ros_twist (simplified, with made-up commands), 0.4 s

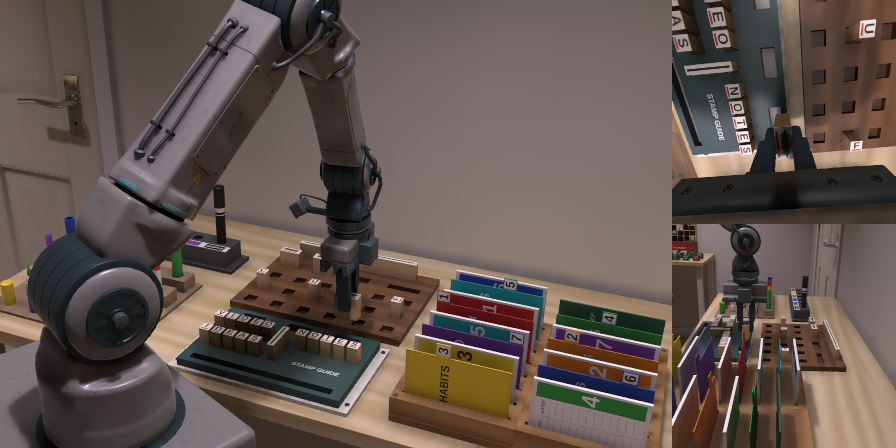R 519 86 889, 1 0 -100, 92 39 1, 17. Base. Camera -271 -719 1532, 63 66 -41, 73 -69 1

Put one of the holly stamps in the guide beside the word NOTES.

twist: {linear: {x: -0.017, y: -0.014, z: -0.064}, angular: {x: 0.00, y: 0.00, z: 0.00}}
gripper: {position: 0.010}
cmd_vel: {linear: {x: 0.000, y: 0.000}, angular: {z: 0.000}}
